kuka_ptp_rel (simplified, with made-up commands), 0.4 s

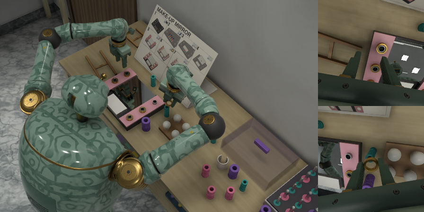R joints 131 30 -107 99 137 -86 85, 552 -89 107, 1 18 -98, 7 -98 -18, 31. L joints 124 40 -101 86 138 -110 66, 607 236 104, -1 -1 -100, -25 -97 1, 43. Torso joints 149. Base. Camera -308 -689 1438, 48 37 -79, 61 -79 0

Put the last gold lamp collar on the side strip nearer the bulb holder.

R: PTP_REL {A1 -2.67, A2 -9.56, A3 -2.20, A4 -6.00, A5 -5.06, A6 9.19, A7 14.96}
R: GRIP(22.3)
L: PTP_REL {A1 0.00, A2 0.07, A3 0.00, A4 -0.03, A5 0.00, A6 -0.02, A7 -0.08}
